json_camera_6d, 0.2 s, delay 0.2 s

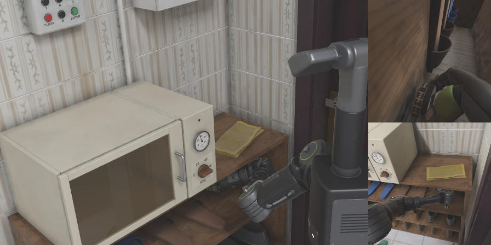R 122 233 1878, -37 19 91, -90 18 -41, 65, tips 16 7 113, 25 88 113, 7 89 114, -11 83 111, -28 83 97. Camera 1081, -7 -90 -44
{"arm": {"position": [0.122, 0.233, 1.878], "rotation": [0.237, 0.966, -0.101, -0.897, 0.177, -0.406], "gripper": 0.065, "thumb": [0.016, 0.007, 0.113], "index": [0.025, 0.088, 0.113], "middle": [0.007, 0.089, 0.114], "ring": [-0.011, 0.083, 0.111], "little": [-0.028, 0.083, 0.097]}}

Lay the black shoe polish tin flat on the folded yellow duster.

{"arm": {"position": [0.214, 0.221, 1.825], "rotation": [0.133, 0.989, -0.059, -0.929, 0.104, -0.354], "gripper": 0.050, "thumb": [0.017, 0.025, 0.112], "index": [0.025, 0.079, 0.114], "middle": [0.006, 0.082, 0.114], "ring": [-0.011, 0.082, 0.111], "little": [-0.028, 0.083, 0.097]}}
